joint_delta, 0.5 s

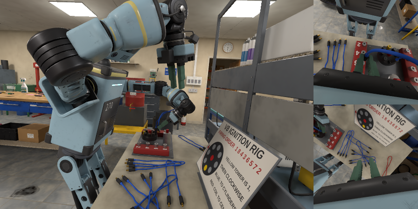R joints 134 62 -86 95 112 -103 -11, 445 -347 441, 17 20 -96, 76 -65 0, 21. L joints 105 8 -108 69 -43 102 54, 380 39 173, -74 3 -67, 6 100 -2, 13. Torso joints 492. Base. Camera 417 -860 455, -7 98 -16, 100 8 5

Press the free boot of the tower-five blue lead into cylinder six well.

L439486475460461473468487
